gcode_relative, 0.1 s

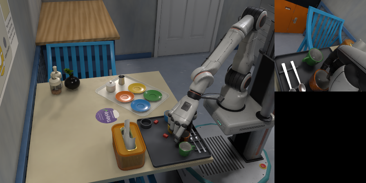R 498 277 785, 1 0 -100, 82 58 1, 41, tips 21 24 170, 21 110 171, 9 62 105, -14 57 94, -30 56 84. Base. Camera 950 1082 1655, -22 -79 -57, -97 25 3

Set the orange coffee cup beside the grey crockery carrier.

G91 G1 X0.0 Y0.0 Z0.0 A0.0 B0.0 C0.0 S35.9
M100 (thumb) 0.5 4.2 -7.3
M100 (index) 1.0 -5.0 -9.0
